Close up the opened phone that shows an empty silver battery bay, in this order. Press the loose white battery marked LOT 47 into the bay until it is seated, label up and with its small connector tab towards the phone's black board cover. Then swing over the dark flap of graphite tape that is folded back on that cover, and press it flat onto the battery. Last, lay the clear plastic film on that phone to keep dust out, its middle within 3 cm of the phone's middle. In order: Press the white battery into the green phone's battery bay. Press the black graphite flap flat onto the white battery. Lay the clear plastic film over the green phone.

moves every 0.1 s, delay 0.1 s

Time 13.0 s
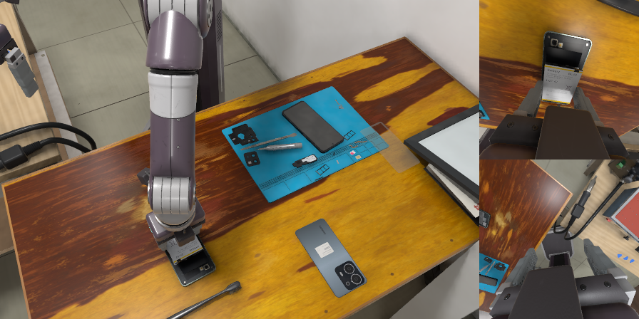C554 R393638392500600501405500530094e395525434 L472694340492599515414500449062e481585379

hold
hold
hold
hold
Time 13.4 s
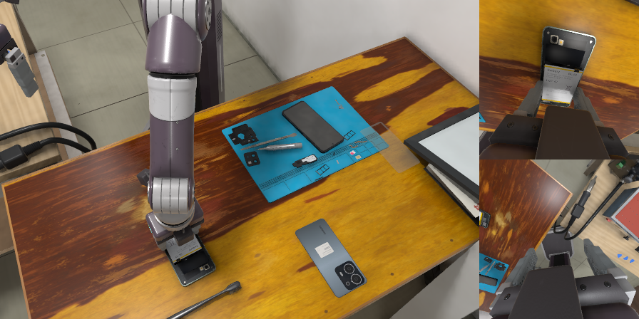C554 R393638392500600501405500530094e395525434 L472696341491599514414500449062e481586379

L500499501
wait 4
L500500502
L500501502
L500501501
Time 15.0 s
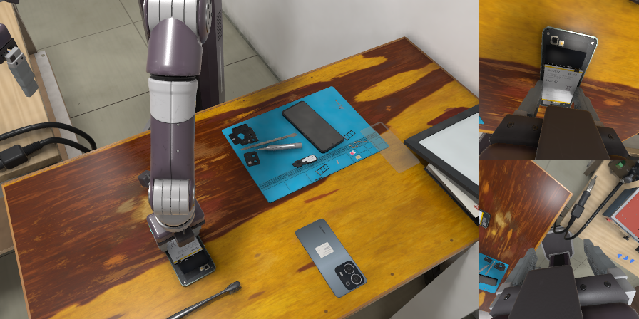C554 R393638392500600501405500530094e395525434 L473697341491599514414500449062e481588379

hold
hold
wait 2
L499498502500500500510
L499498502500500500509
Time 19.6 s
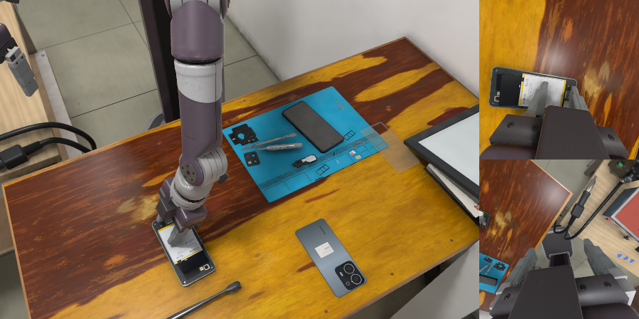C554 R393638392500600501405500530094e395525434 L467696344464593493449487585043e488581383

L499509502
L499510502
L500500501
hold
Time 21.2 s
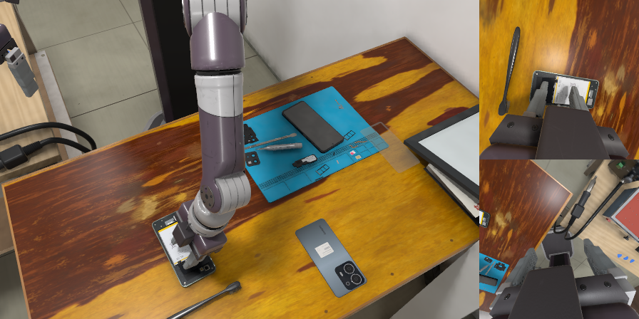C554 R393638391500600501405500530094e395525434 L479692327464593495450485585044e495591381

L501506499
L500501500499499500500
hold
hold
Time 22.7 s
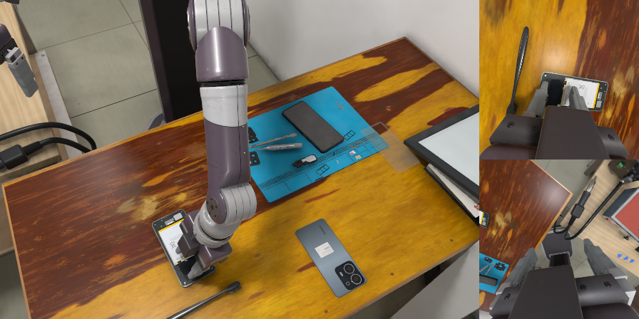C554 R393638392500600501405500530094e395525434 L479695326464593494449485585044e494594381

L497499504
L497499505
L498498504
L498497504
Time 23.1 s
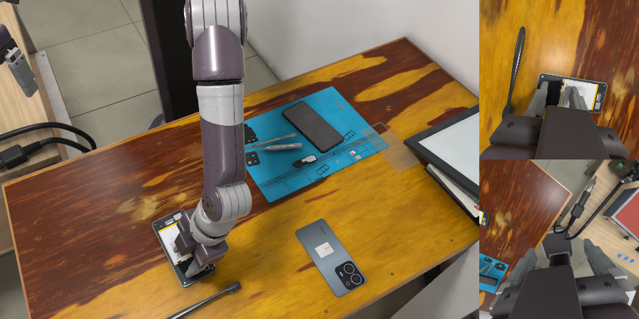C554 R393638392500600501405500530094e395525434 L478695327465593494449486585044e494592381

L498495504
L498494504
L497493505
L496492506
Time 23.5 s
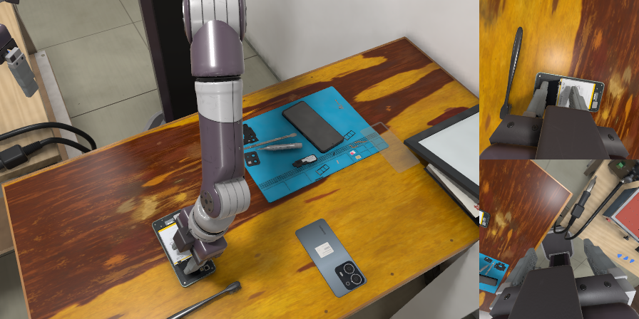C554 R393638392500600501405500530094e395525434 L477693329464593494449486585044e493588381

L496492508
L495492509
L493493511
L493495513
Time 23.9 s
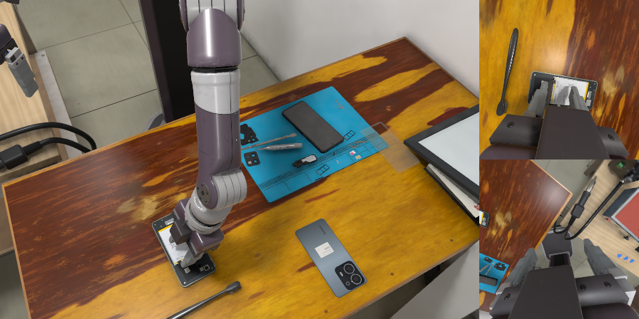C554 R393638392500600501405500530094e395525434 L475691332465593494449487585044e492583381

L492498514500500501500
L492502513
L493505512
L494507511
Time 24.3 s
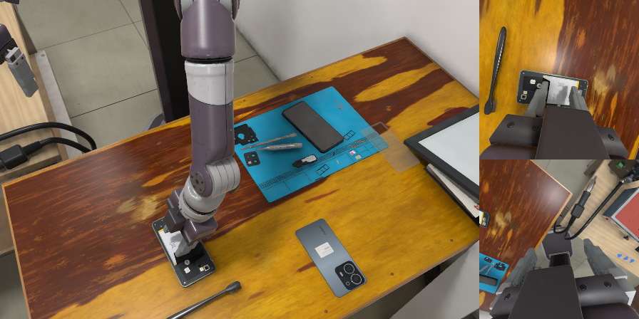C554 R393638392500600501405500530094e395525434 L472691337464593493449486585044e491580382

L495506509
L497505506
L498503503
hold
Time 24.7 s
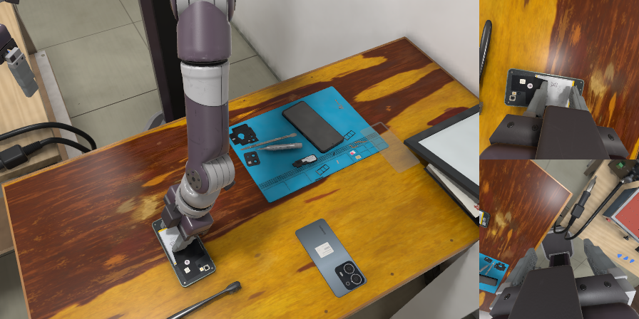C554 R393638392500600501405500530094e395525434 L470694340464593494449486585044e490582382

hold
L500499501
hold
hold
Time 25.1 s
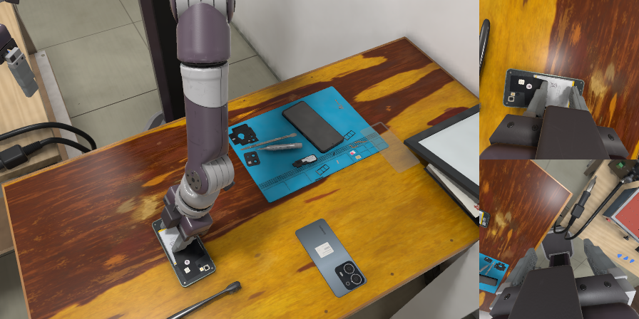C554 R393638392500600501405500530094e395525434 L470694340464593494449486585044e490582382

hold
L501500501
L502501501
L502502502
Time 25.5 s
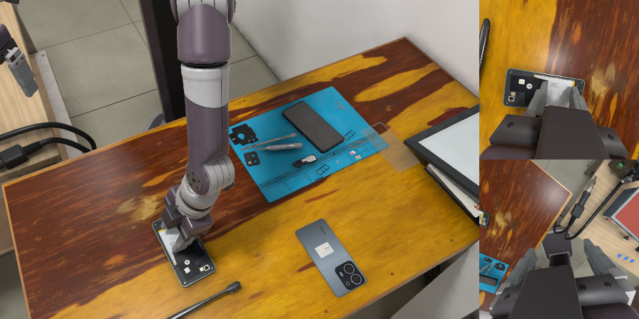C554 R393638392500600501405500530094e395525434 L471695340464593494449486585044e490582382

L501502502
L500502501
L499502501
L499502501
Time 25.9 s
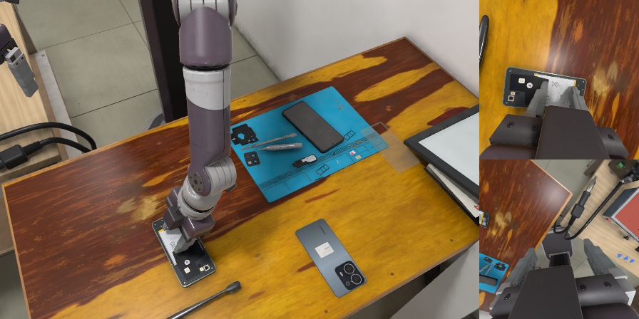C554 R393638392500600501405500530094e395525434 L471696340464593494449486585044e490583382

L499503501
L499504501
L500499501
L499499501
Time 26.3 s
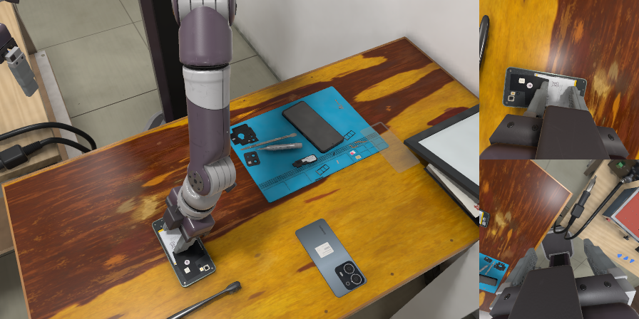C554 R393638392500600501405500530094e395526434 L471696340464593493449487585044e490583382

hold
hold
hold
hold
L501486502
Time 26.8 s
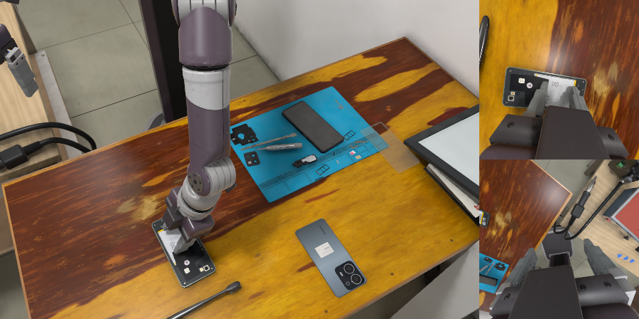C554 R393638392500600501405500530094e395525434 L471696340464593494449486585044e490583382

L505473503500498500500
L523469505500491499500
L542473509501484498509
L554479512501480498500
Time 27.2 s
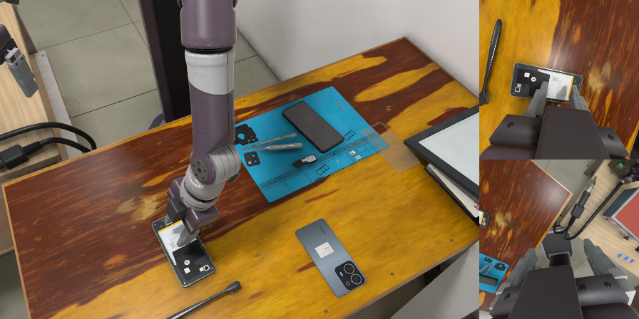C554 R393638392500600501405500530094e395525434 L478686341466593490442487580048e496570384

L559486514501479497500
L560493516501478497500
L559497518502478497509
L559499520502478497500
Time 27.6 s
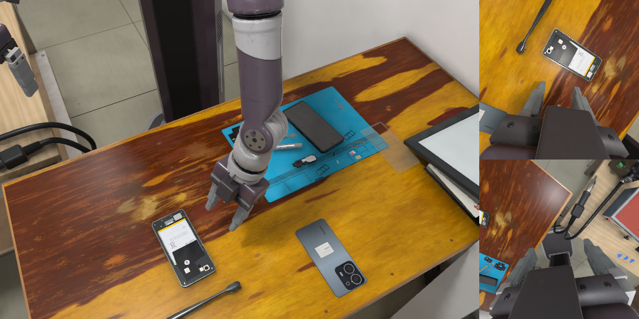C554 R393638392500600501405500530094e395525434 L502681347473594482419488558062e510564390

L559499521501478497500
L559499523501477497500
L558500525502477497509
L558500527502478497500
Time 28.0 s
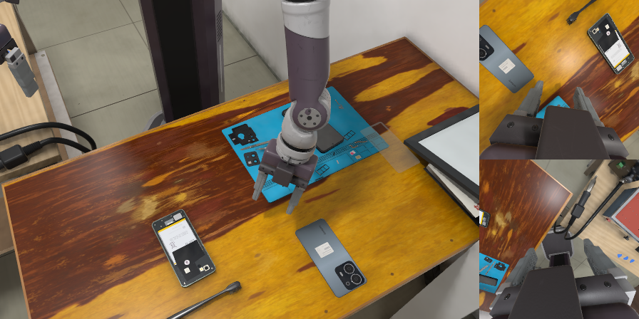C554 R393638392500600501405500530094e395525434 L527681356483596476405490528071e524562397

L557500529501478497500
L556500531501478497500
L555499533502478497511
L554499534502477497500
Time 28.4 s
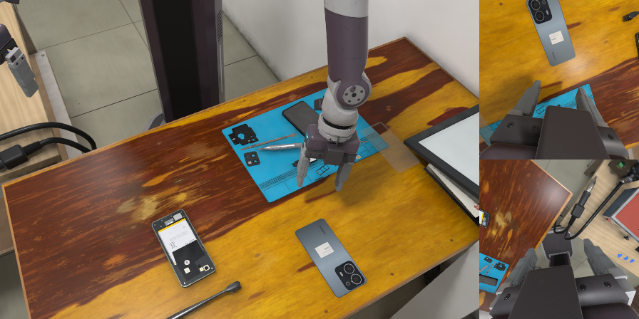C554 R393638392500600501405500530094e395525434 L551681368494596474400493497081e536562407

L553500536502477498500
L552500538502478498500
L551500539501478497500
Re500500501 L550500541501477497500e527501522
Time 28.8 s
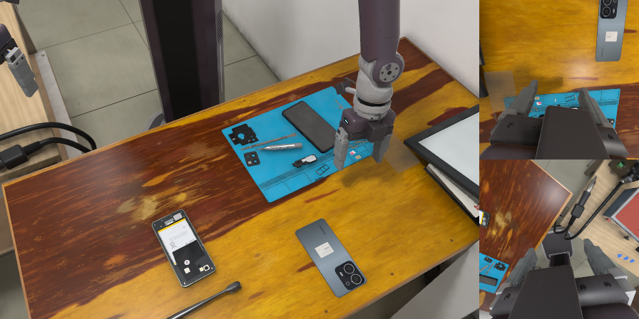C554 R393638392500600501405500530094e395526434 L573682383504597476407495465082e547562417

L548501542502477498500
L541503539502479498500
L533504532502483498500
L521507520501489498500
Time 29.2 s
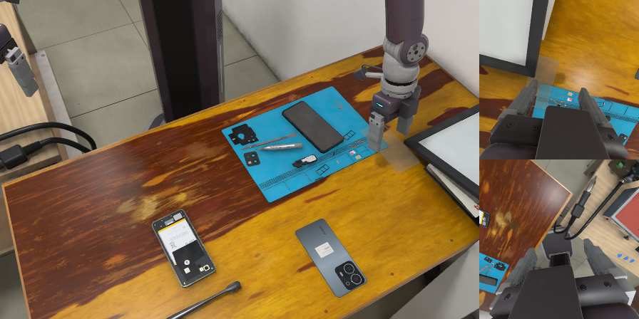C554 R393638392500600501405500530094e395526434 L592683399513597480422498438082e557564425

L509511510
L503508504
L501502501
hold
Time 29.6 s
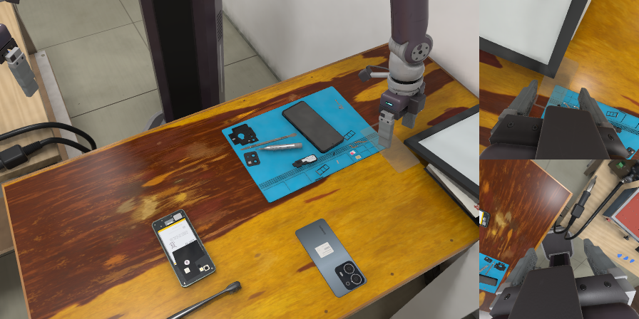C554 R393638392500600501405500530094e395526434 L596687403516597482426499433082e558568426

hold
L502507501
L505516501
L506518500
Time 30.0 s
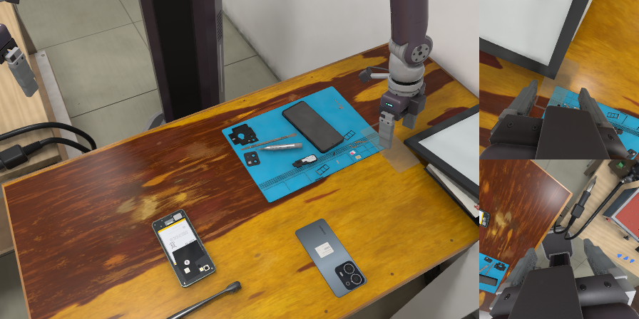C554 R393638392500600501405500530094e395526434 L597689403516597482426500433082e559571426

L505516499
L503513499
L501510499
L500506500
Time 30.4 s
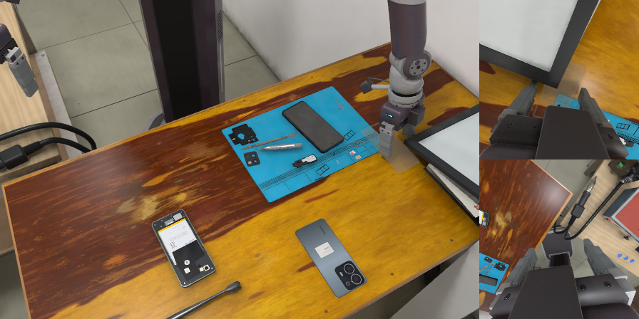C554 R393638392500600501405500530094e395526434 L599696402516597482426499433082e559578426

hold
hold
hold
hold
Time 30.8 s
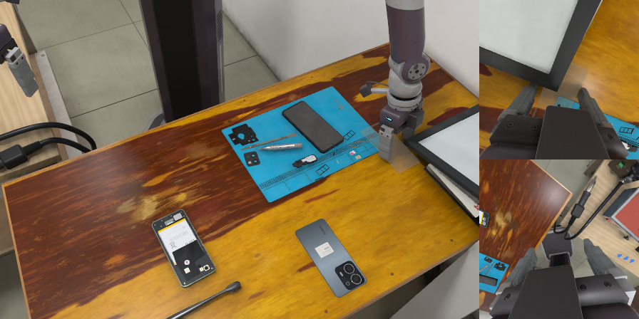C554 R393638392500600501405500530094e395526434 L599697402516597482426500433082e559579426

L499499500
L498501500
L498502500
L499502500
L500502501
L499503501
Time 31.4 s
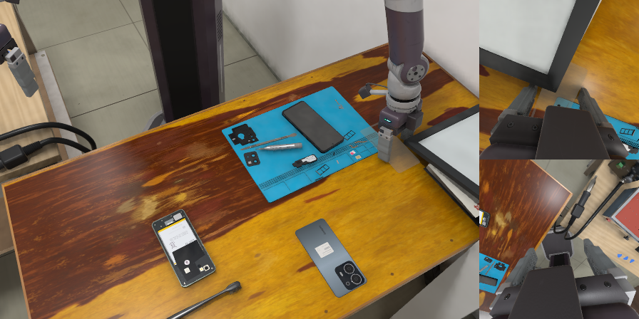C554 R393638392500600501405500530094e395526434 L599699402516597482426500433082e559580426

L499499501
hold
hold
hold
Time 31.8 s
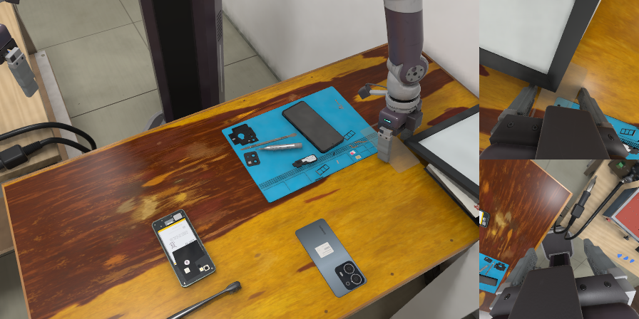C554 R393638392500600501405500530094e395526434 L598699402516597482426500433082e559580426

hold
hold
L500499501500501500490
L500499501500501500481
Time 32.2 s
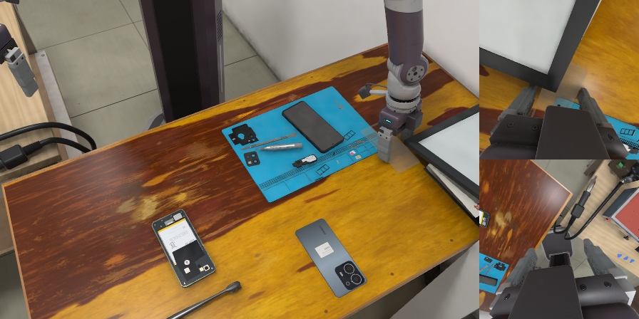C554 R393638392500600501405500530094e395526434 L598699402516597482426500433077e559580426

hold
hold
hold
L499499500500500500490
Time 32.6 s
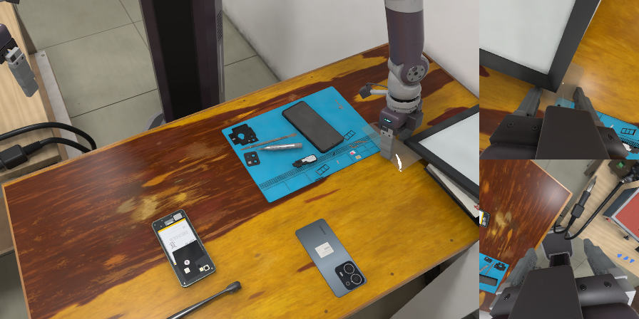C554 R393638392500600501405500530094e395526434 L599699402516597482425500433063e559580426

hold
hold
hold
L499498501500500500490
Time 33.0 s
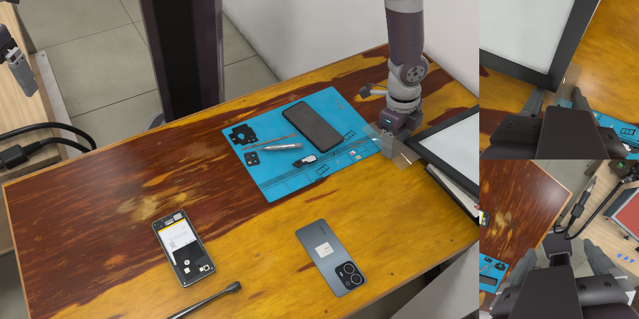C554 R393638392500600501405500530094e395526434 L598699402516597482426500433053e559580426

hold
L500499501
hold
hold
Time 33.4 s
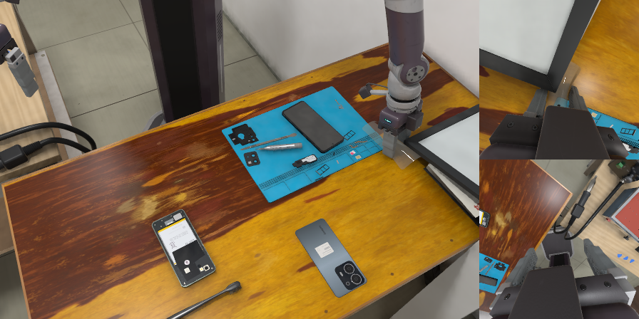C554 R393638392500600501405500530094e395526434 L599699402516597482426500433043e559580426

L498496502
L497492503
L492490506
L486490509
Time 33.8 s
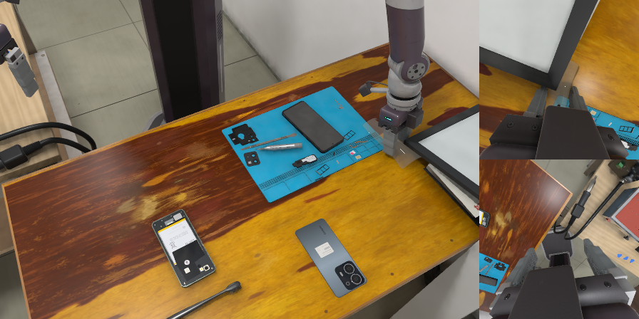C554 R393638392500600501405500530094e395526434 L597696403516597482426500433043e559577426

L484487511499500500500
L485482512
L487474511
L491467509500500500500
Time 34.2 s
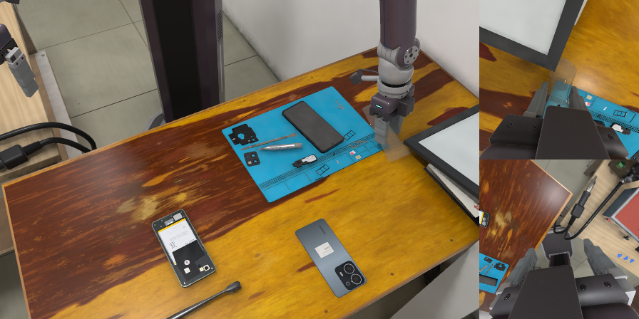C554 R393638392500600501405500530094e395526434 L591689407516597482426500433043e555568429

L493469507
L495476505
L497486503
L498495502
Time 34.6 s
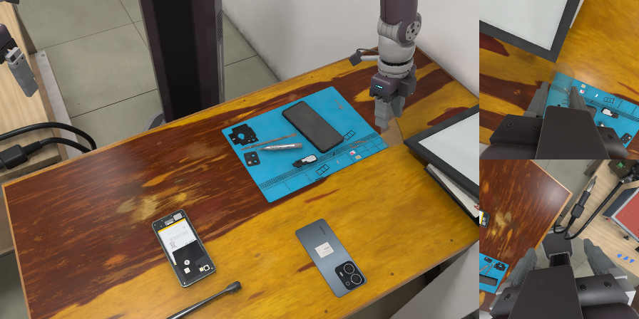C554 R393638392500600501405500530094e395526434 L590678409516597482426500433043e553558431

hold
hold
L490497490
L479495478501500501500
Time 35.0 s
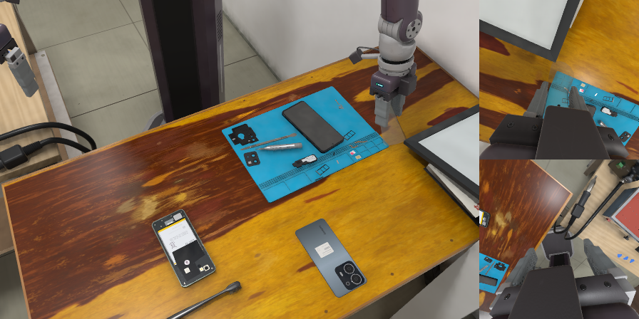C554 R393638392500600501405500530094e395526434 L588678407516597482425500433043e552558429

L469493467
L463493460501500501500
L459495457501500501500
L456498457
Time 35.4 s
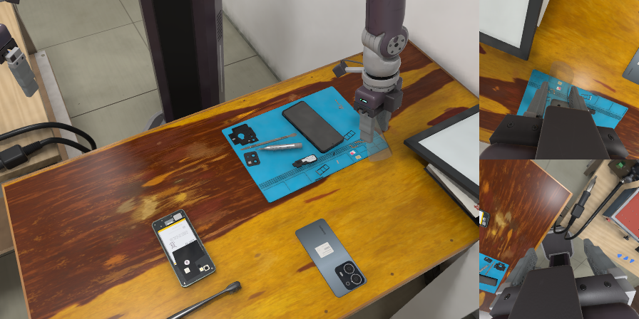C554 R393638392500600501405500530094e395526434 L574676391515598484426501433043e544554415

L455499458500500501500
L455498460
L453499462500500501500
L452499462
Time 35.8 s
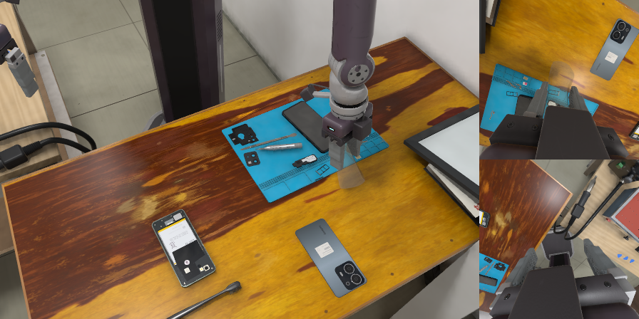C554 R393638392500600501405500530094e395526434 L555676373515598485426501433043e532552400

L451499463
L451498464499500500500
L450498465
L449498466499500500500
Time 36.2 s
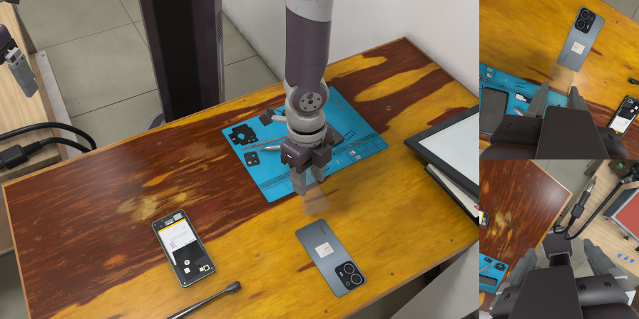C554 R393638392500600501405500530094e395526434 L534676358516597484426501433043e516552387

L448498467499500499500
L447498468
L445498471499500500500
L445499474498500500500
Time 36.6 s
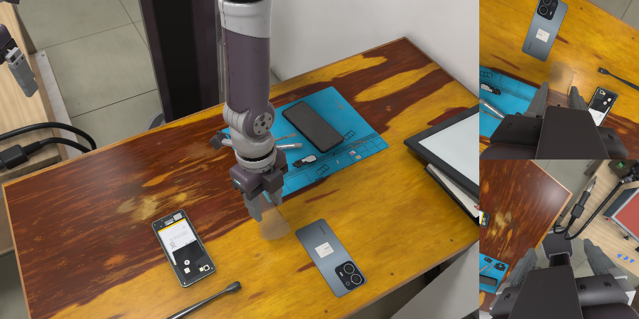C554 R393638392500600501405500530094e395526434 L511676344517597484427502432043e497555381

L444500476
L444501478497500500500
L447502480
L453504483498501500500
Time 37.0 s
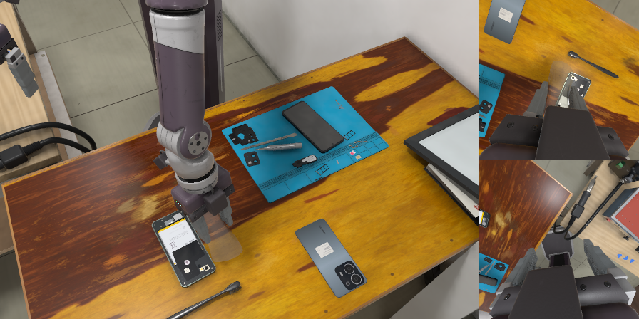C554 R393638392500600501405500530094e395525434 L488677334519597482427501432043e480560380

L468509489498501500500
L485513495
L496509499
hold
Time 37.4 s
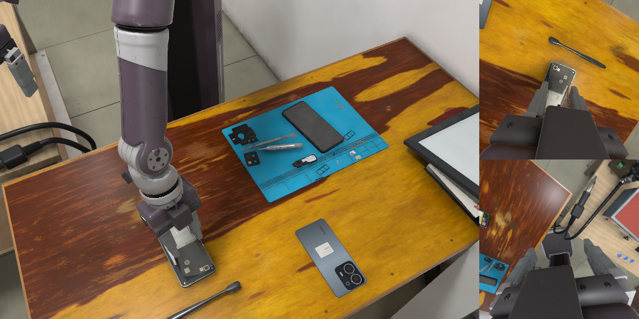C554 R393638392500600501405500530094e395525435 L479681331519596481426501432043e474566380

hold
hold
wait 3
L501499501
hold
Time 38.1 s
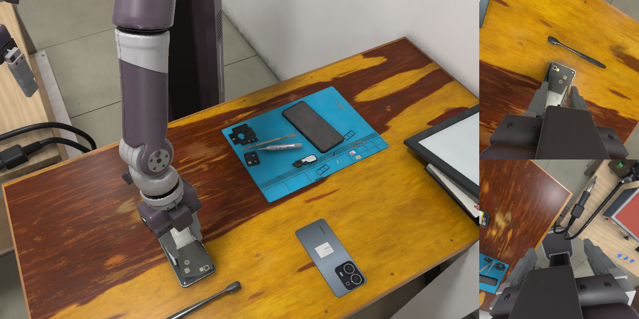C554 R393638392500600501405500530094e395525435 L479681331519596480426500433043e474566380

hold
hold
L500509504
L500519506
L500522507
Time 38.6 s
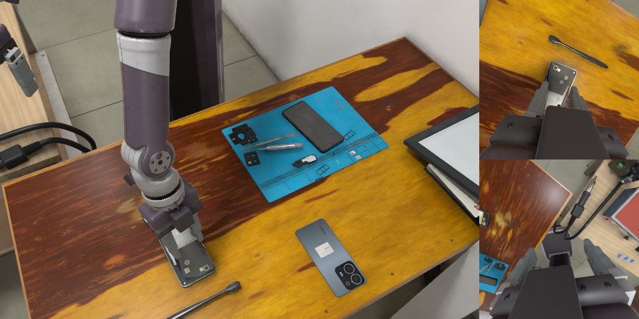C554 R393638392500600501405500530094e395525435 L480685332519596480426500432043e474569379

L499520507499499500500
L497518507
L496515507
L497511506
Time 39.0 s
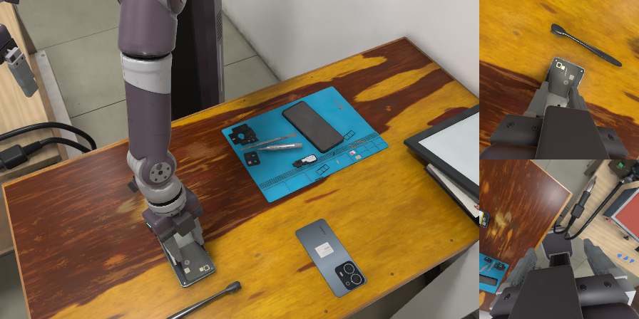C554 R393638392500600501405500530094e395525435 L479694334519596480427500432043e473576379

L498507504
L499504503
hold
hold
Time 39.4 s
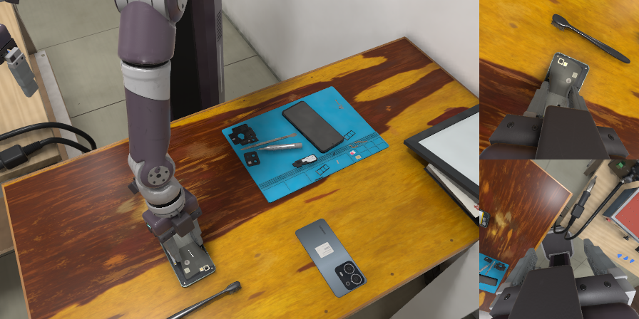C554 R393638392500600501405500530094e395525435 L478696335519596479427500432043e473578379

hold
L500498501500501500511
L500497501500501500521
hold
L500498502500500500510
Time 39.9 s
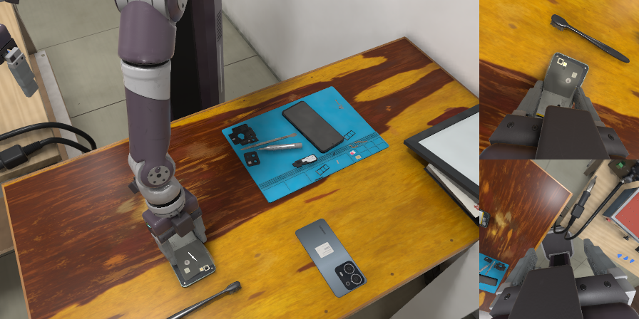C554 R393638392500600501405500530094e395525435 L478696335519596479426500432064e473577379

hold
L500498501500500500512
hold
L500497501
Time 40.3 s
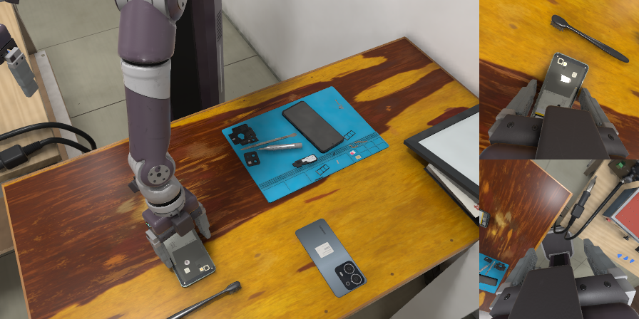C554 R393638392500600501405500530094e395525435 L478695335519596480426500433086e473577379

L500490502
L500481503
L500474507
L501470512500500500508
